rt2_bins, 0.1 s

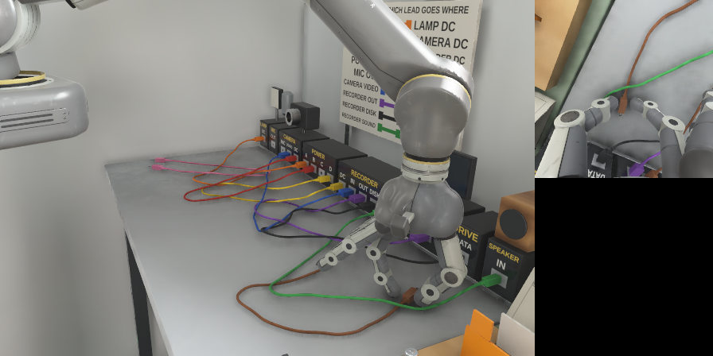R 431 -518 883, -1 1 -100, -23 97 1, 20, tips 0 -22 175, 30 124 157, 0 21 178, -30 125 157. Base. Camera -112 -824 1267, 62 71 -34, 75 -66 0

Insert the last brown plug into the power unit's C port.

0 128 128 128 128 128 128 234 128 130 128 128 128 128 128 126 128 128 128 128 128 128 128
